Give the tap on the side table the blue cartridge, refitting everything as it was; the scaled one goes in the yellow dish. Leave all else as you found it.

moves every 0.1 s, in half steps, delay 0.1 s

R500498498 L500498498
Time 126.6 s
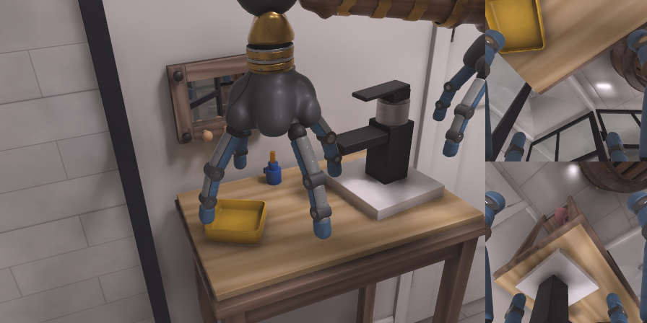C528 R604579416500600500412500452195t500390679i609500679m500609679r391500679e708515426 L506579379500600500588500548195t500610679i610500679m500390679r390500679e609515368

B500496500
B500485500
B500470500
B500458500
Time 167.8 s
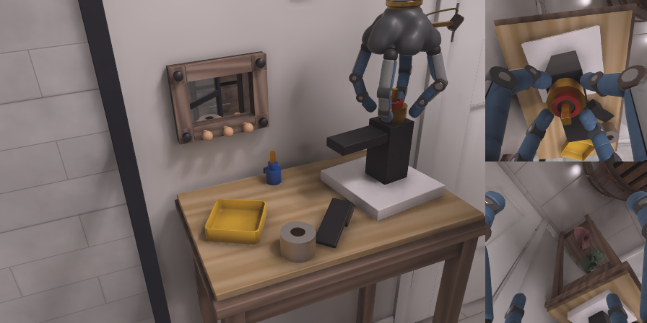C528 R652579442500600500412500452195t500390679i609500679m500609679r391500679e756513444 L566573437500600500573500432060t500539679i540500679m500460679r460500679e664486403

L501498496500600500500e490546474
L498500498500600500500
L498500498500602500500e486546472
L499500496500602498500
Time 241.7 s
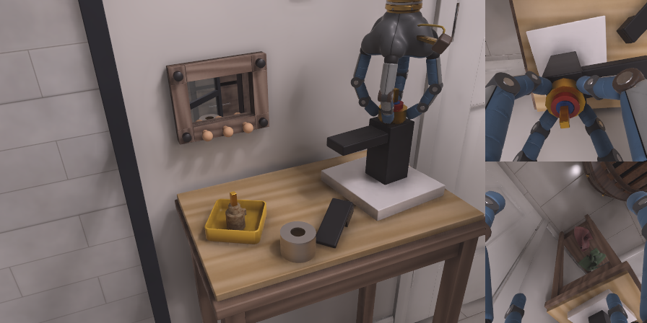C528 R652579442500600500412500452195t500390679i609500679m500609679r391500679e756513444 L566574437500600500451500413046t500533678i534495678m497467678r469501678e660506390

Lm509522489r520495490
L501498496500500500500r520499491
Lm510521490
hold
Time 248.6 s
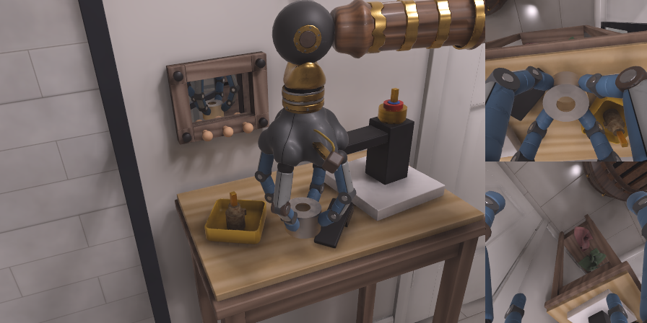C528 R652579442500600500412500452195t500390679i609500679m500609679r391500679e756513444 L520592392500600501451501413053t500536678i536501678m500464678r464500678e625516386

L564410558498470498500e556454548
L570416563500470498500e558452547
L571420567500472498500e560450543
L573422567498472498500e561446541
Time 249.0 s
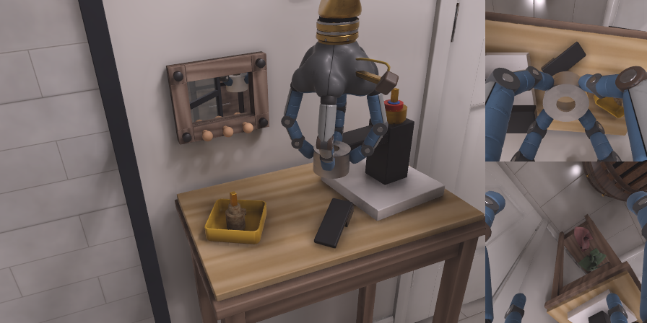C528 R652579442500600500412500452195t500390679i609500679m500609679r391500679e756513444 L535573406499600501472501404053t500536678i536501678m500464678r464500678e639506395

L573426569498470498500e559444537
L575428571500470498500e560444533
L577432572500472498500e561442527
L577440572500472498500e560444521
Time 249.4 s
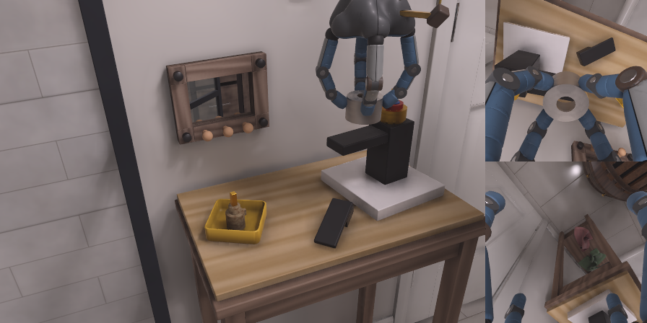C528 R652579442500600500412500452195t500390679i609500679m500609679r391500679e756513444 L551557422500600501494501400052t500536678i536501678m500464678r464500678e654494402

L575450569500472498500e556448516
L564472558500478498500i466498482m498533483e545462511
L548494545500484498500
L525528524500490498500
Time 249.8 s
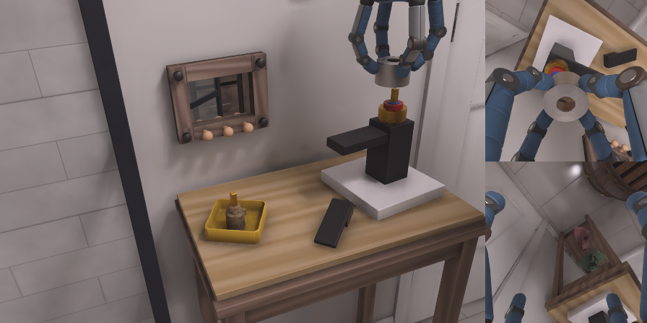C528 R652579442500600500412500452195t500390679i609500679m500609679r391500679e756513444 L566551435500600501512501401052t500536678i536500678m500464678r464500678e665486403

L507554507
L500556498
L499540496e495512493
L499522496
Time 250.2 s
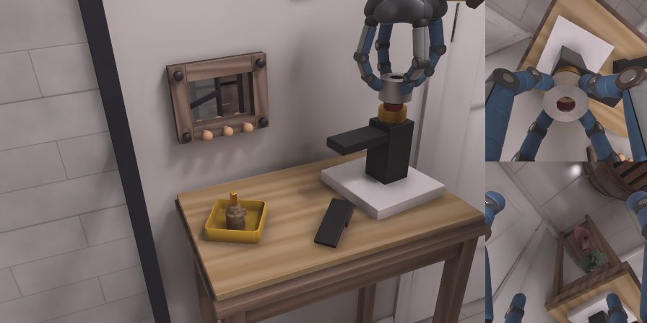C528 R652579442500600500412500452195t500390679i609500679m500609679r391500679e756513444 L567562436500600500514500401052t500536678i536500678m500464678r464500678e665489401

hold
hold
hold
hold
hold
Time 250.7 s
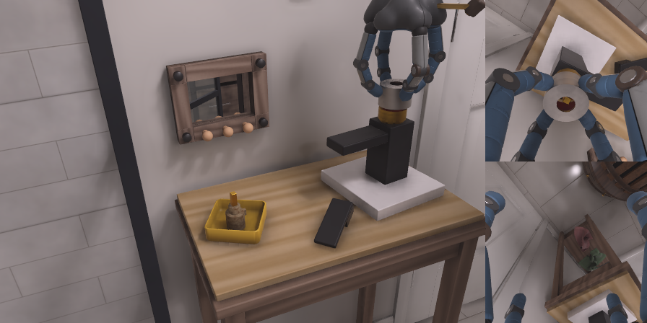C528 R652579442500600500412500452195t500390679i609500679m500609679r391500679e756513444 L567563436500600501513501401052t500536678i536500678m500464678r464500678e665490401

L499498496
L497498495
hold
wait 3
L500500498500498502500
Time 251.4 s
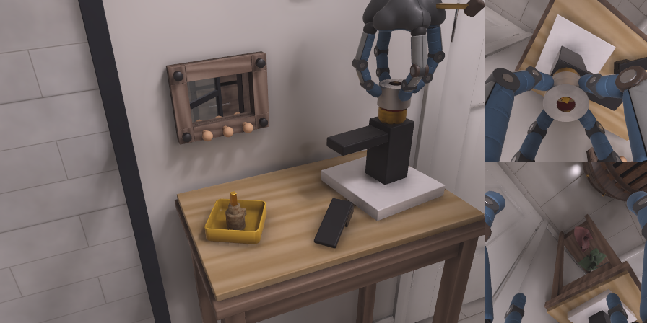C528 R652579442500600500412500452195t500390679i609500679m500609679r391500679e756513444 L567563436500600501513501401052t500536678i536500678m500464678r464500678e665490401

L498502498
L499506496500500500500
L501510496
L500510498
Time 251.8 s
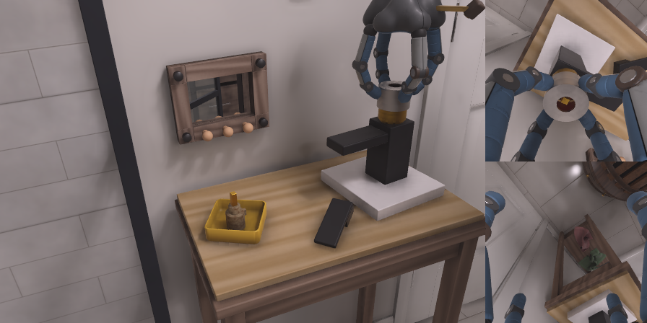C528 R652579442500600500412500452195t500390679i609500679m500609679r391500679e756513444 L566564436500600500514500401052t500536678i536500678m500464678r464500678e665490400

L500508498
L498510498
L500510498
L501510496
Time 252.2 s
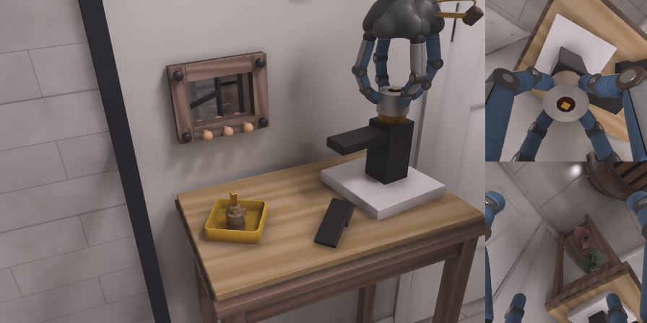C528 R652579442500600500412500452195t500390679i609500679m500609679r391500679e756513444 L567567436500600500514500401052t500536678i536500678m500464678r464500678e664491400

L499508496
L499508496
L499510496
L498510498
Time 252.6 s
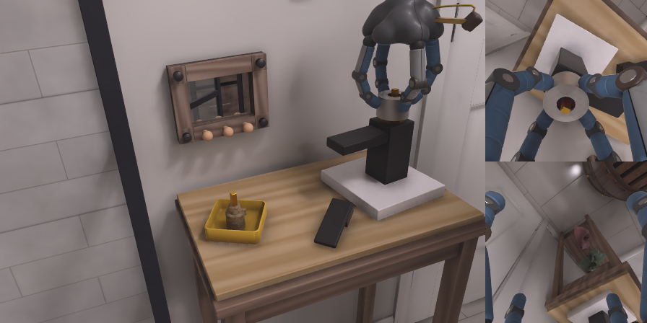C528 R652579442500600500412500452195t500390679i609500679m500609679r391500679e756513444 L567569436500600500514500401052t500536678i536500678m500464678r464500678e664493399

L498510498
L500510498
L501508496
L501512496
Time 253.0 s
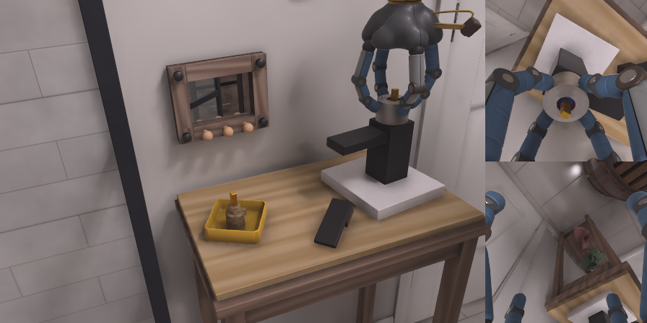C528 R652579442500600500412500452195t500390679i609500679m500609679r391500679e756513444 L566570436500600501514501401052t500536678i536500678m500464678r464500678e664493399

L500516498
L500520498r533500483
Lt500479490i467500483m500534482r534500482
L498514498e495498503
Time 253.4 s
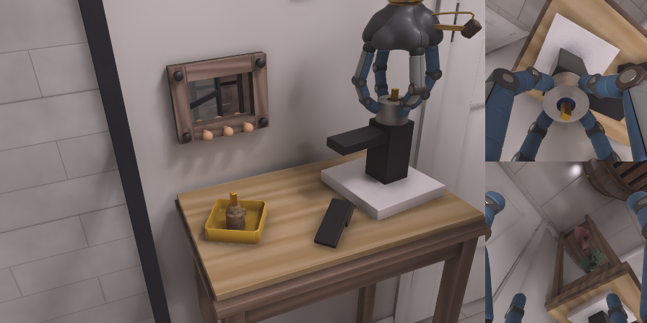C528 R652579442500600500412500452195t500390679i609500679m500609679r391500679e756513444 L567571436499600501514501401052t500536677i536500678m500464678r464500678e664494398

L499508496
L499504496
L501500496
hold
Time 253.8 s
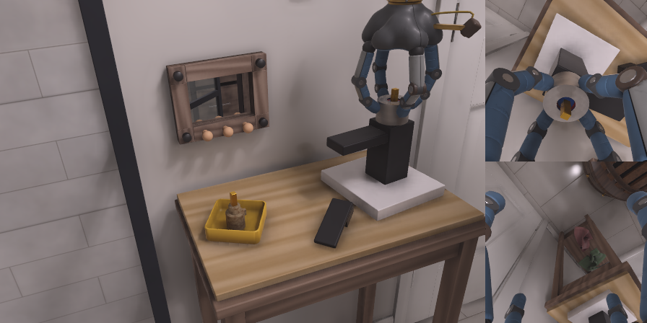C528 R652579442500600500412500452195t500390679i609500679m500609679r391500679e756513444 L566571436500600500514500401052t500536678i536500678m500464678r464500678e664493399

hold
L501498496
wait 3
Lt500483492i472500487m500528487r528500487
L499500496t500493497i489500496m500511496r511500496
L498502498t500501500i501500500m500499500r499500500
Lt500501500
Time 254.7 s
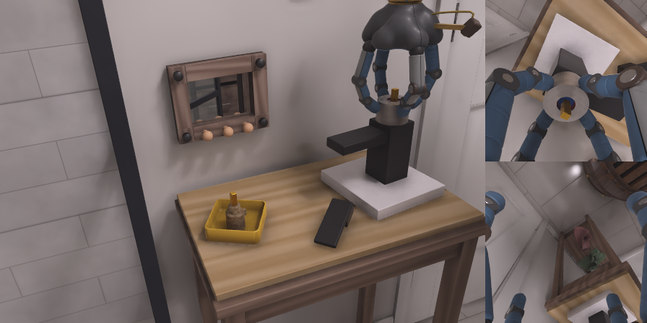C528 R652579442500600500412500452195t500390679i609500679m500609679r391500679e756513444 L566571436500600501514501401054t500537678i537500678m500463679r463500679e664493399

Lt500501500i501500500m500499500r499500500
Lt500502500i502500500m500499500r499500500
Lt500505500i505500500m500494500r494500500
Lt500513501i513500500m500487500r487500500
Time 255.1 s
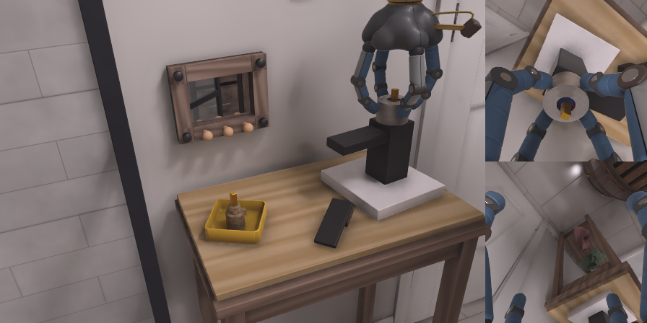C528 R652579442500600500412500452195t500390679i609500679m500609679r391500679e756513444 L566571436500600500514500401059t500539678i539500679m500461679r461500679e664493399

Lt500511501i511500500
Lm500493500r493500500
hold
hold
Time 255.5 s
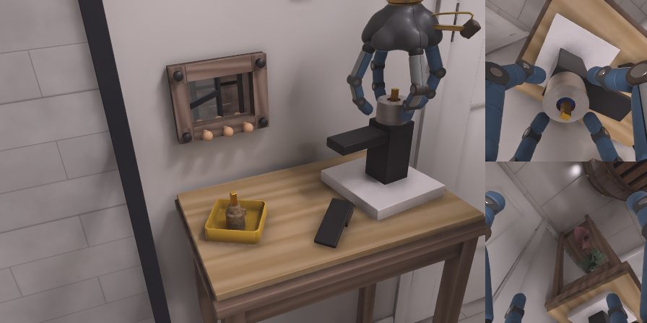C528 R652579442500600500412500452195t500390679i609500679m500609679r391500679e756513444 L566571436500600500514500401083t500551679i551500679m500449679r449500679e664493399

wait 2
L499496496
L499476494
L494456489502500498500
L474452468505498497500
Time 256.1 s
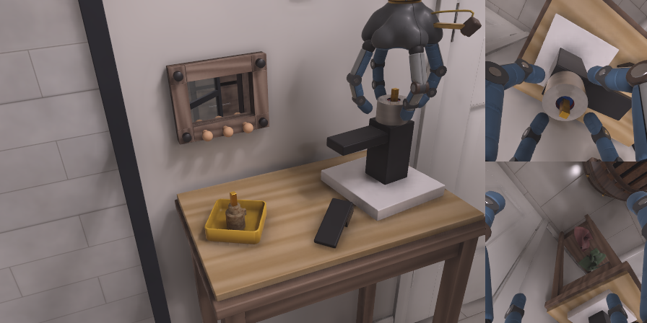C528 R652579442500600500412500452195t500390679i609500679m500609679r391500679e756513444 L566567436500600501514501401083t500551679i551500679m500449679r449500679e664491400

L452460443507496495500e463490521
L434482422509496493500e445500520
L424508412511494494500e428514512
L422532410511494494500e419524502
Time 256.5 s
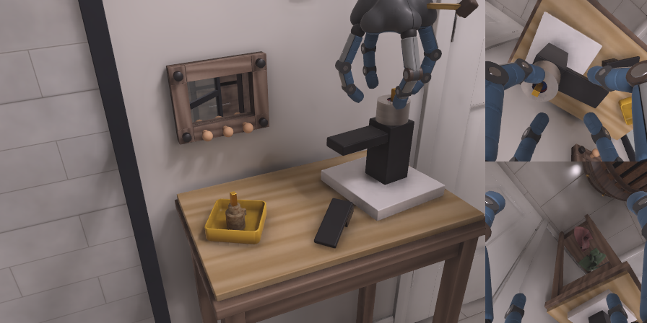C528 R652579442500600500412500452195t500390679i609500679m500609679r391500679e756513444 L555561423504600507517506402083t500551679i551500679m500449679r449500679e653492403

L427548415509496493500e416528496
L434566422509496493500e417534490
L441580433511494495500e422536483
R500498498 L451594446511494495500e430536478
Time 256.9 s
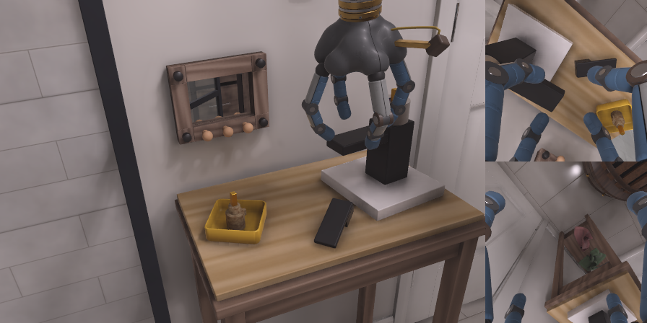C528 R652579442500600500412500452195t500390679i609500679m500609679r391500679e756513444 L540574406509599515521513403083t500551679i551500679m500449679r449500679e635499401

L463602460509494495500e437534473
L481602481509496495500e453530475
L495592495509496495500e469526477
L501570504e482518483
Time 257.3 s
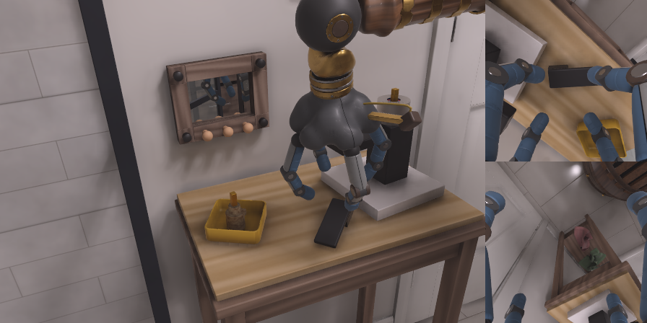C528 R652579442500600500412500452195t500390679i609500679m500609679r391500679e756513444 L533596400513597522525518405083t500551679i551500679m500449679r449500679e624506395

L505544507504498501500
L505522507
hold
hold
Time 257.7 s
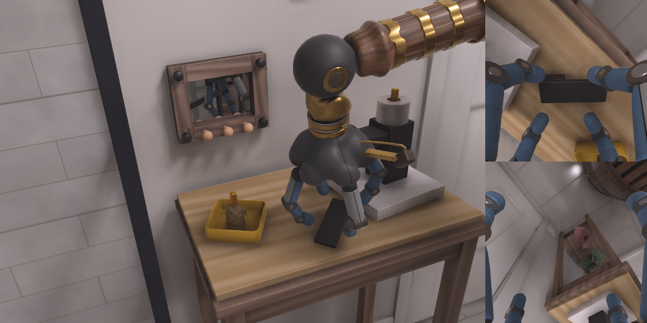C528 R652579442500600500412500452195t500390679i609500679m500609679r391500679e756513444 L533605401514596525527520406083t500551679i551500679m500449679r449500679e623507394

hold
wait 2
L502498498
hold
hold
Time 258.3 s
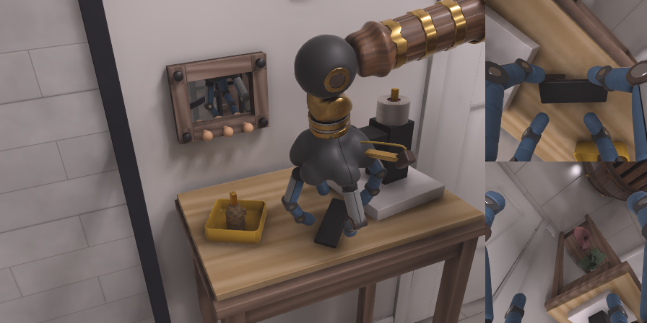C528 R652579442500600500412500452195t500390679i609500679m500609679r391500679e756513444 L534605401513596524527520406083t500551679i551500679m500449679r449500679e624507394

hold
L502506500500498498500t500495500i496500500m500505500r505500500
L504512503498496498500
L503516505t500495500i496500500m500505500r505500500
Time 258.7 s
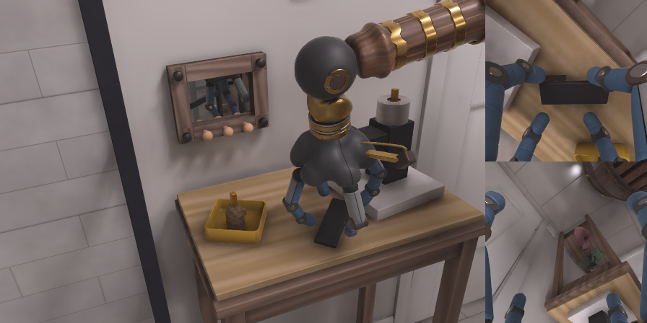C528 R652579442500600500412500452195t500390679i609500679m500609679r391500679e756513444 L534606402514596524528520406076t500548679i549500679m500452679r452500679e623507394

L503518505500498500500t500495500i496500500m500505500r505500500
L504516503500498500500t500495500i496500500m500505500r505500500
L502514500t500495500i496500500m500505500r505500500
Lt500495500i496500500m500505500r505500500
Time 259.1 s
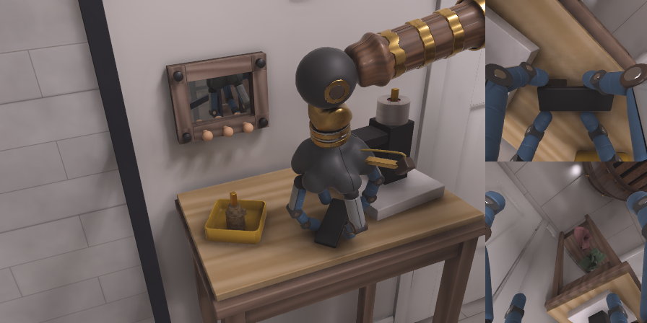C528 R652579442500600500412500452195t500390679i609500679m500609679r391500679e756513444 L534610403514596524529519406064t500541679i544500679m500458679r458500679e623508393

Lt500495500i496500500m500505500r505500500
L502498500t500501500i496500500m500505500r499500500
Lt500501500i496500501m501500500
Lt500496499i498499500m501503499r505501499
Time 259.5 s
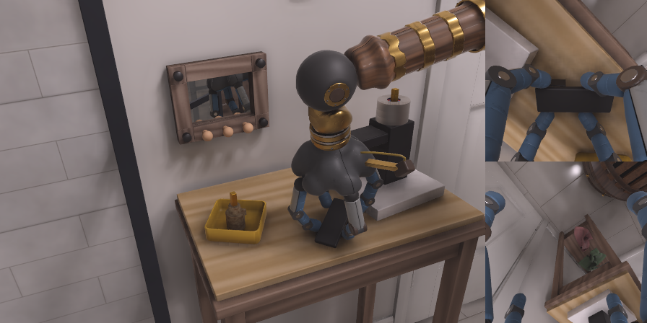C528 R652579442500600500412500452195t500390679i609500679m500609679r391500679e756513444 L535610403514596524529519406060t500541679i541501679m499461679r459499679e623509393

Lt500490497i491499496m501510496r513501496
Lt500487495i485499493m501517493r519501493
Lt500487494i483499492m501519492r519501492
Lt500488495i485498494m502517493r518503493
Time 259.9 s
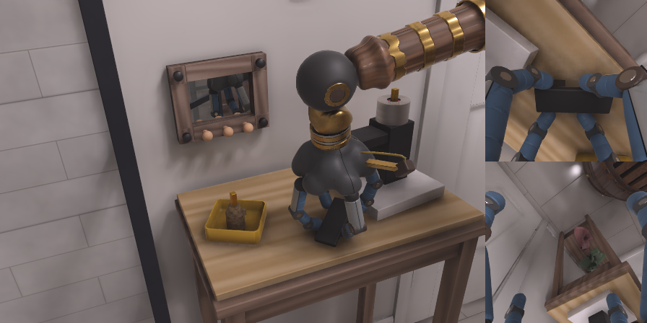C528 R652579442500600500412500452195t500390679i609500679m500609679r391500679e756513444 L535610403514596524529519406052t500536678i537502677m498464678r463497678e623509393

Li486496495m503515494
Lr516506493
Li487495495
L501494496
L505474495
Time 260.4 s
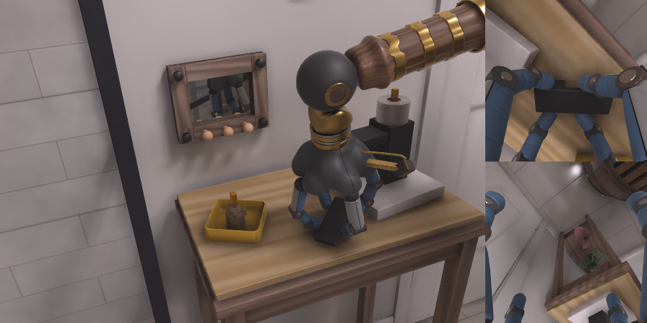C528 R652579442500600500412500452195t500390679i609500679m500609679r391500679e756513444 L535610403514596524529519406052t500536678i537503677m498465678r463497678e623509393

L512452490i487494495m504515494r516507494e514484516
L533432470e534480519
L553420453m505515494r516508493e555484514
L566412451e563484513
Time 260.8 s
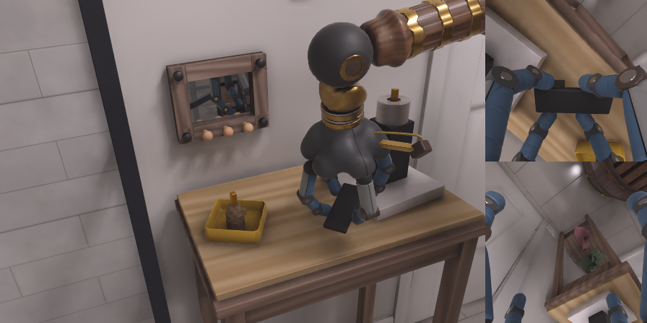C528 R652579442500600500412500452195t500390679i609500679m500609679r391500679e756513444 L541596397513596524529520406052t500536678i537502677m498465678r463497678e632505396

L571412456e565482511
L572408478498508502500i487493495m506515494r517509493e574478509
L568406508493518505500e580474505
L554410544491528509500e579476501
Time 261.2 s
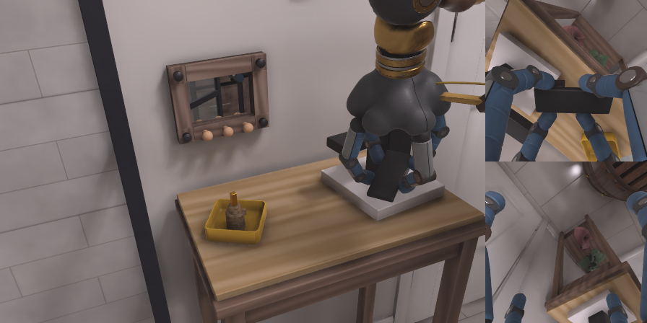C528 R652579442500600500412500452195t500390679i609500679m500609679r391500679e756513444 L556576392511597522523519405052t500536678i537502677m498465678r463497678e650500398

L540418574488534512500i487492495r517510493e567480496
L526430597486538512500e549484497
L515440607486538512500e528486502
L505450608488538512500i487491495m507514494e509486507
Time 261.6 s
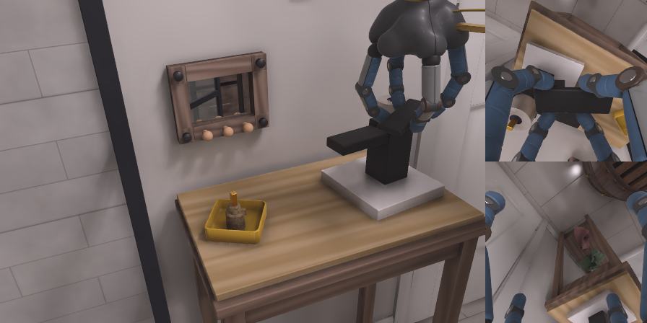C528 R652579442500600500412500452195t500390679i609500679m500609679r391500679e756513444 L563560412505599509495510401052t500537678i537502677m498465678r463498678e662496397

L501458605488536510500
L497468589491528509500m508515494r517511492
L497480566493522505500
L499500536497514504500
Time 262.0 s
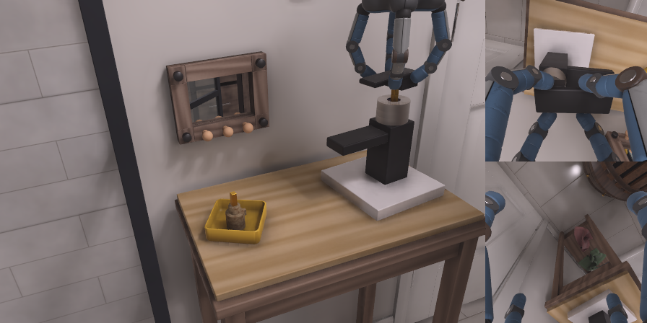C528 R652579442500600500412500452195t500390679i609500679m500609679r391500679e756513444 L562553432500600500472500404052t500537678i537502677m498465678r463498678e660494399

L500514512
L500512500
hold
hold
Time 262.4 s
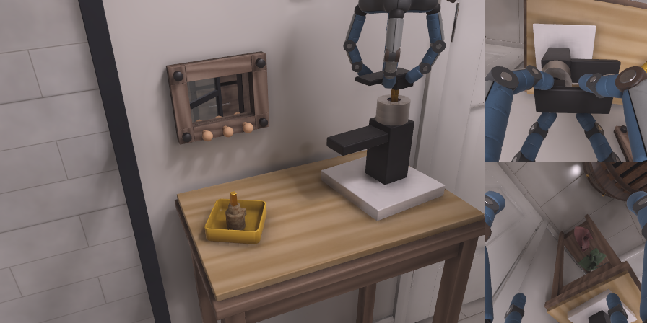C528 R652579442500600500412500452195t500390679i609500679m500609679r391500679e756513444 L562555434499600500470500405052t500537678i537502677m498465678r463498678e660495398

Li487490495m509515494r516511493
hold
hold
L499500496
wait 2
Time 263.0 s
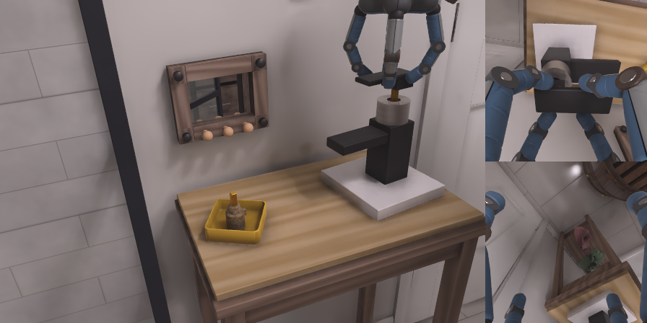C528 R652579442500600500412500452195t500390679i609500679m500609679r391500679e756513444 L562556434499600500470500405052t500536678i537501678m498464678r463498678e660495398

hold
L498498498t500488495i486490494m510515493
L496500497
L496502497
L496506497i487490495m510515494e493494507
L498508498500498498500
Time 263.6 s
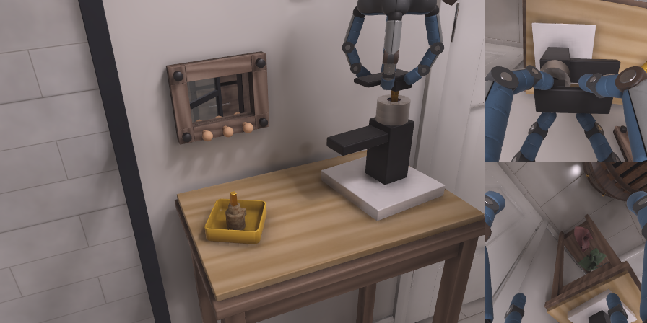C528 R652579442500600500412500452195t500390679i609500679m500609679r391500679e756513444 L561557434499600500470500405052t500536678i537501678m498464678r463498678e660495399

L500508498
L501508496500500500500
L499508496
L498508498
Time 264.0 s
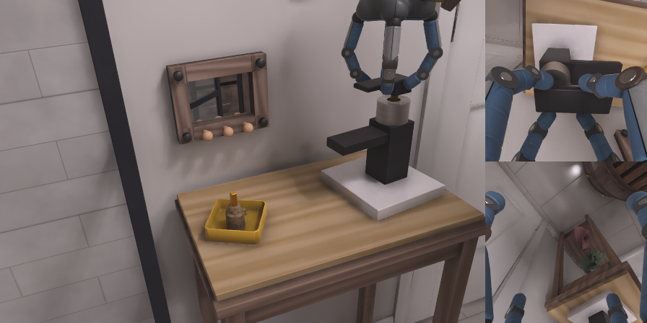C528 R652579442500600500412500452195t500390679i609500679m500609679r391500679e756513444 L562559434500600500470500404053t500536678i538501678m499464678r463498678e660495399

L498508498
L500508498
L501508496
L499508496
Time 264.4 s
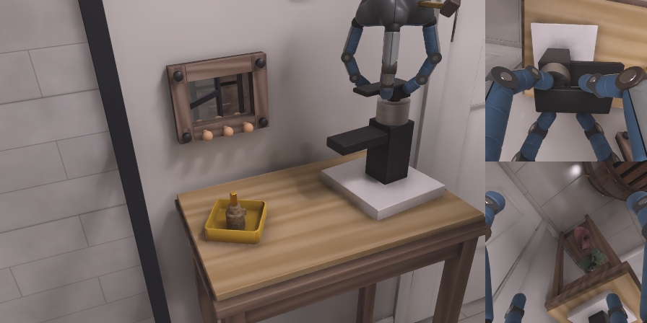C528 R652579442500600500412500452195t500390679i609500679m500609679r391500679e756513444 L562561434500600500470500404053t500536678i538501678m499464678r463498678e660496398

L499508496
hold
L501500496
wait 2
Lt500494498i493496498m504508497r508504497
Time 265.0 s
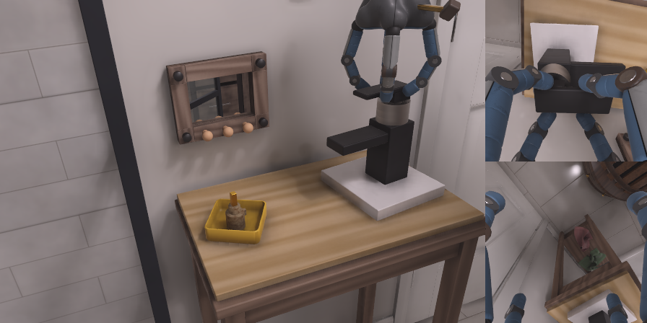C528 R652579442500600500412500452195t500390679i609500679m500609679r391500679e756513444 L562562434500600500471500404053t500536678i538502678m499464678r463498678e659497398

Lt500499500i499500500m500501500r501500500
Lt500501500i501500500m500499500r499500500
Lt500502500i502499500m501498500r499501500
Lt500502500i503499500m501498500r498501500
Lt500503500i503499500m501497500r498501500
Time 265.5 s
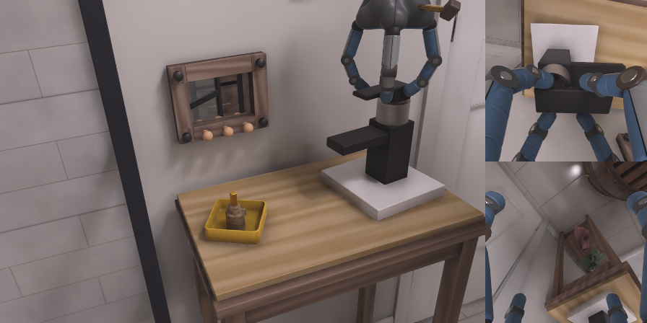C528 R652579442500600500412500452195t500390679i609500679m500609679r391500679e756513444 L562562434500600500471500404057t500539679i539502678m497462678r461496679e659497398

Lt500509500i510498500m502489500r491502500
Lt500514500i515498501m502484500r485503500
Lt500512500i512499501
Lr493501500
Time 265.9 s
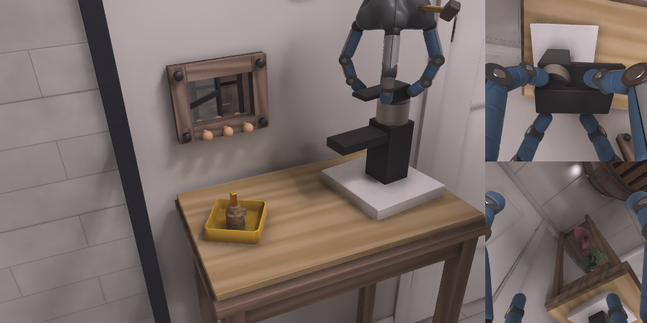C528 R652579442500600500412500452195t500390679i609500679m500609679r391500679e756513444 L562562434500600500470500404081t500551679i551500678m500450678r450499679e660497398

hold
hold
hold
L498498498
L498486498
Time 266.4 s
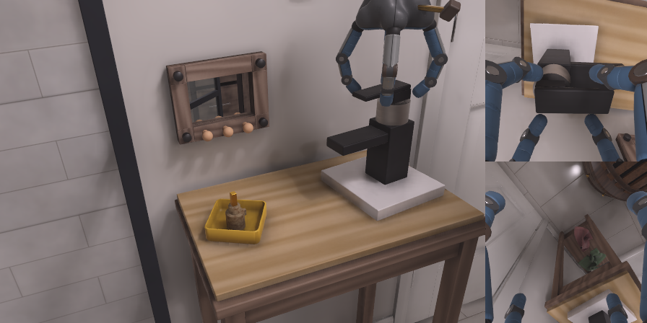C528 R652579442500600500412500452195t500390679i609500679m500609679r391500679e756513444 L562562434500600500470500404089t500554679i554500679m500445678r446499679e659497398

L500466498
L506446489e506480513
L516430474e518472513
L531432454e538456516
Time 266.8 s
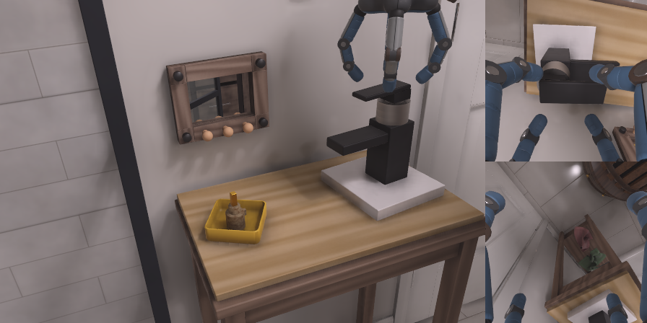C528 R652579442500600500412500452195t500390679i609500679m500609679r391500679e756513444 L563551431500600500471500404090t500554679i554500679m500445678r446499679e662493399

L544446436e557442514
L549460428e560448507
L549472428e552474491
L539484439e542484488
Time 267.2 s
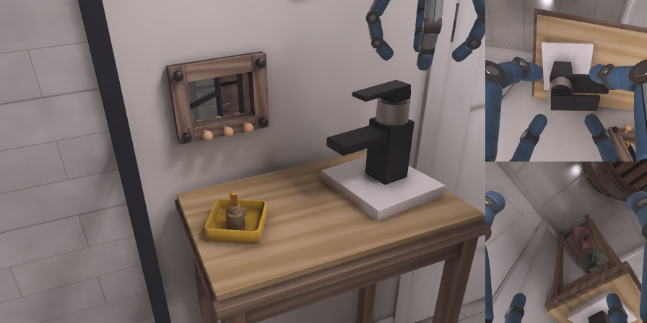C528 R652579442500600500412500452195t500390679i609500679m500609679r391500679e756513444 L573541417500600501470501404090t500554679i554500679m500445678r446499679e676484400

L526492457e530470500
L514496474e517466509
Le505482507
L501500496
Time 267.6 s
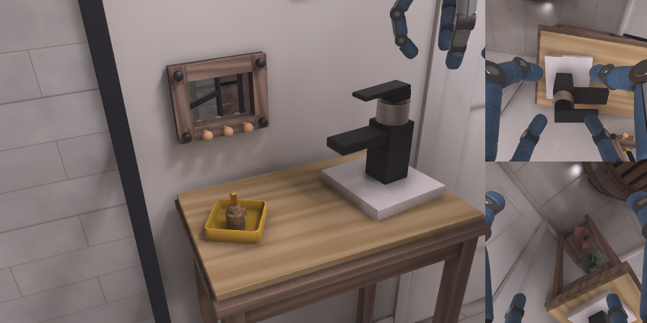C528 R652579442500600500412500452195t500390679i609500679m500609679r391500679e756513444 L577540411500600501470500404090t500554679i554500679m500445678r446499679e680478400

hold
hold
hold
hold
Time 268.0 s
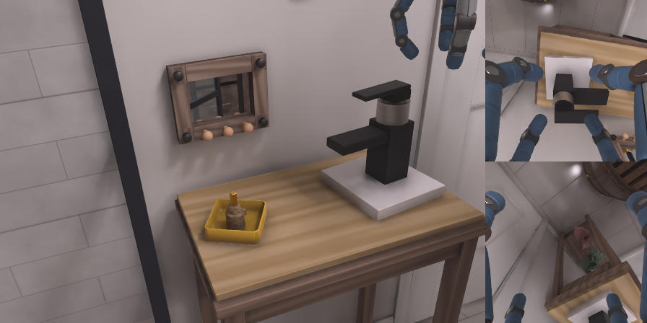C528 R652579442500600500412500452195t500390679i609500679m500609679r391500679e756513444 L577540411500600500470500404090t500554679i554500679m500445678r446499679e680478400

hold
hold
hold
hold
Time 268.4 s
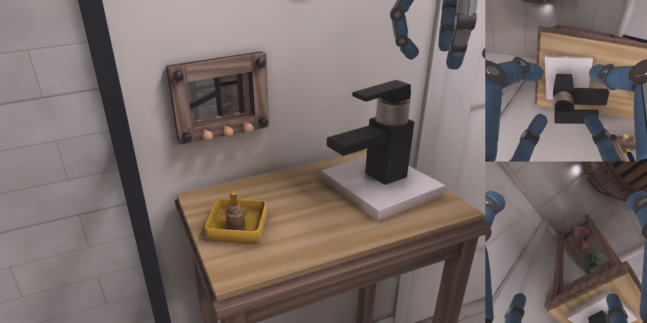C528 R652579442500600500412500452195t500390679i609500679m500609679r391500679e756513444 L577540411500600500470500404090t500554679i554500679m500445678r446499679e680478400

hold
hold
hold
hold
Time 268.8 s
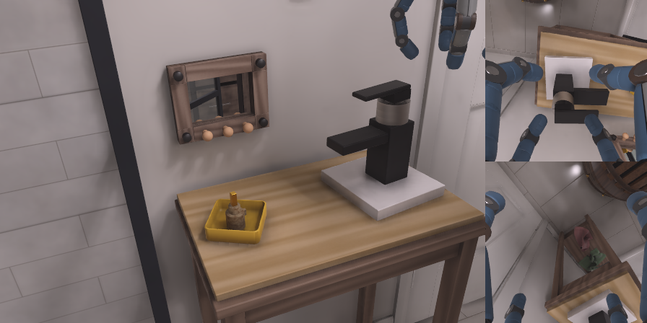C528 R652579442500600500412500452195t500390679i609500679m500609679r391500679e756513444 L577540411500600500470500404090t500554679i554500679m500445678r446499679e680478400

done
